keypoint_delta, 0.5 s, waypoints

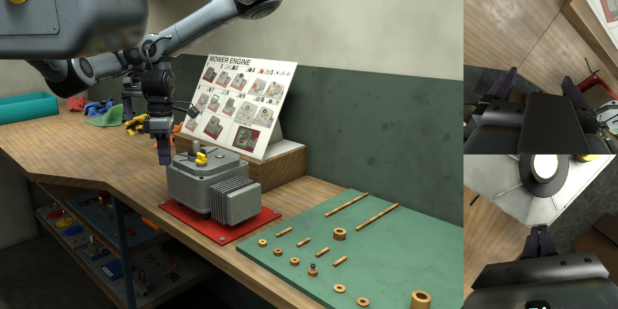R -194 376 1015, -1 100 0, 0 0 -100, 9. L -304 328 1286, 0 100 0, 94 0 -34, 94. Base. Camera 521, -1 34 94, 100 4 0

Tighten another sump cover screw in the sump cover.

R502500505520500500480500504 L500501500 B500500500
